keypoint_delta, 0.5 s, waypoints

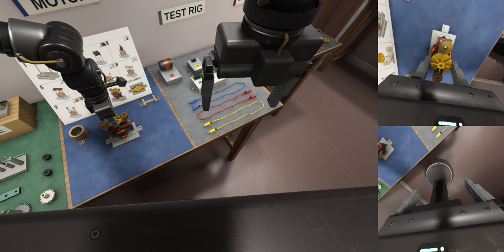R 90 217 186, 0 100 0, 100 0 7, 110. L -281 497 338, 0 100 0, 46 0 -89, 49. Base. Camera 621, 0 85 53, 100 0 0

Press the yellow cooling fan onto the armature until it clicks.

R500500500 L500497500495500507504500490 B500500500
